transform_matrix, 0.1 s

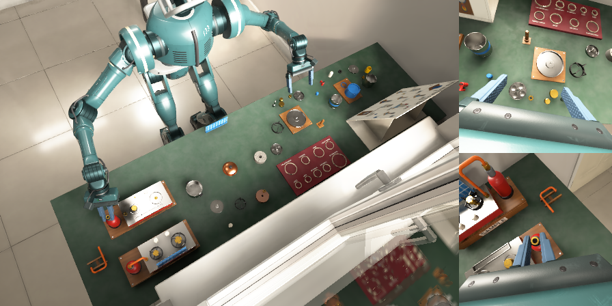R 541 -593 115, 54 -21 -82, -38 -93 -1, 19. L 407 429 124, 57 -5 -82, -8 -100 0, 110. Base. Camera 915 -411 1299, -29 28 -92, 52 85 9
right matrix: 0.755 -0.379 0.535 0.541 -0.316 -0.925 -0.210 -0.593 0.575 -0.010 -0.818 0.115; gripper: 0.019
left matrix: 0.819 -0.081 0.568 0.407 -0.064 -0.997 -0.050 0.429 0.570 0.004 -0.822 0.124; gripper: 0.110
base: 0.000 0.000 0.000

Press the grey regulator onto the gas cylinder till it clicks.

right matrix: 0.756 -0.378 0.535 0.541 -0.315 -0.926 -0.209 -0.593 0.574 -0.010 -0.819 0.111; gripper: 0.001
